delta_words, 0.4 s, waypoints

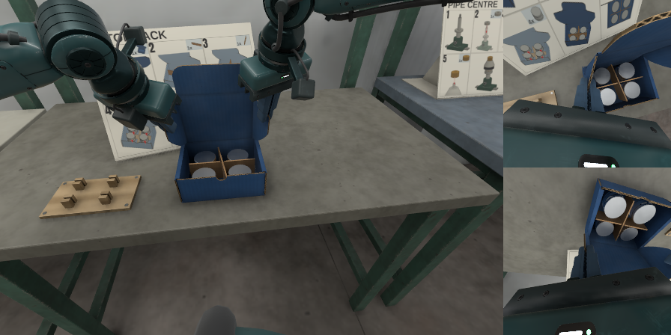R 27 216 420, -12 94 33, -84 8 -53, 2. L -163 229 395, 12 82 56, 95 7 -30, 3. Base. Head -7 40. Camera 1193, 0 65 76, 100 0 0

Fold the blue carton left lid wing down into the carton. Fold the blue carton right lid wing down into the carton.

R left 8 down 7 near 12 tipaway 5 cw 15 tipleft 4 open 2 L right 15 down 8 near 10 tipaway 5 ccw 15 tipright 3 open 2 B500500500 E501500
